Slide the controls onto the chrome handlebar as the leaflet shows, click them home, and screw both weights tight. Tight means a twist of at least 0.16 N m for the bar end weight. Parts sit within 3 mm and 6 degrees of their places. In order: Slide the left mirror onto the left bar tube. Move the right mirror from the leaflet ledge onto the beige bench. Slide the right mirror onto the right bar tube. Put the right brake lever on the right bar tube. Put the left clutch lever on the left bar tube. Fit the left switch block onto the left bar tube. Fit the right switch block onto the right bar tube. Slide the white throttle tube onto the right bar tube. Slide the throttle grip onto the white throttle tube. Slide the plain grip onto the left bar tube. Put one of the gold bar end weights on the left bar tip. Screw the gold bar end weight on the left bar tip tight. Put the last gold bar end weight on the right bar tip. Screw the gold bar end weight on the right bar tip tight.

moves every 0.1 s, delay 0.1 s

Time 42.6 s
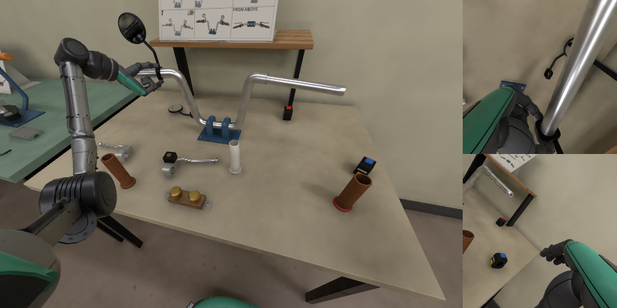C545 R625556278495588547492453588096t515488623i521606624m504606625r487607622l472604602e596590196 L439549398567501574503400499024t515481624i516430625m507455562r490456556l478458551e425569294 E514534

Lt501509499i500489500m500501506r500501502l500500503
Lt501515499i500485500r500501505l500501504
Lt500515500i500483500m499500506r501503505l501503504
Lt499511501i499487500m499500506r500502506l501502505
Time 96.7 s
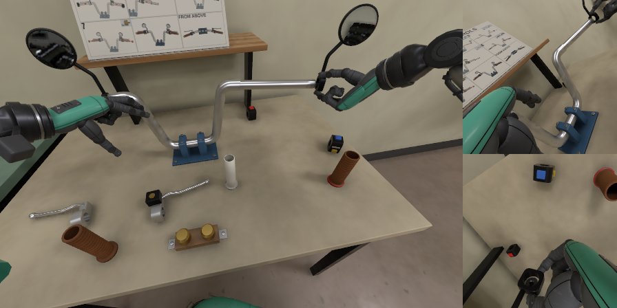C545 R564546362440506580503600495019t514523624i515568625m506545563r490543556l478542551e610555252 L439556331526588539451547426096t515510624i524397625m507397625r490460566l478461560e379515220 E514534

R499502500507495498500
R498502501508494498500t502532489
R497501500506496498500
R496500500503498499500
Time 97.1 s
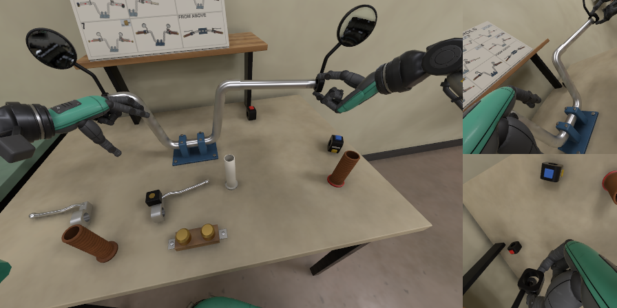C545 R563547362434501575506600504019t514523624i515568625m506545563r490543556l478542551e610557251 L439556331526588539451547426096t515510624i524397625m507397625r490460566l478461560e379515220 E514534

R495500500
R494499500
R493499500
R491499501
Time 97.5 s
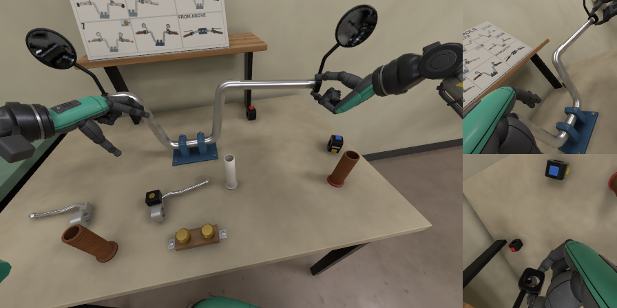C545 R562547362434500575507600506019t513523624i515568625m506545563r490543556l478542551e610558251 L439556331526588539451547426096t515510624i524397625m507397625r490460566l478461560e379515220 E514534

R490499501
R489499500
R489499500
R488499500
